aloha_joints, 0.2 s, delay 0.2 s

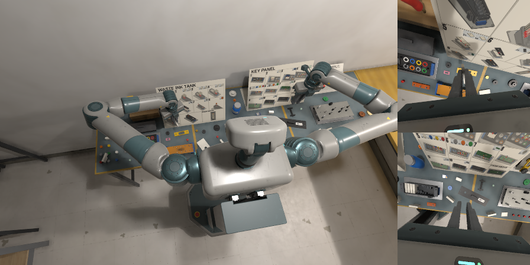R joints 112 84 -113 127 -89 88 -138, 415 -460 261, 0 0 -100, 0 -100 0, 16. L joints 88 50 -110 126 -104 74 -79, 470 244 131, 0 0 -100, 39 -92 0, 8. Torso joints 849. Base. Camera -93 177 1265, 38 -5 -92, -16 -99 -1
[1.543, 0.875, -1.923, 2.197, -1.818, 1.285, -1.377, 0.06, 1.962, 1.474, -1.970, 2.220, -1.547, 1.540, -2.400, 0.12, 0.849, 0.000, 0.000, 0.000]

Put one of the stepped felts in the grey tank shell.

[1.490, 0.508, -1.883, 2.181, -1.836, 1.325, -1.187, 0.00, 1.962, 1.475, -1.970, 2.221, -1.547, 1.539, -2.401, 0.12, 0.849, 0.000, 0.000, 0.000]
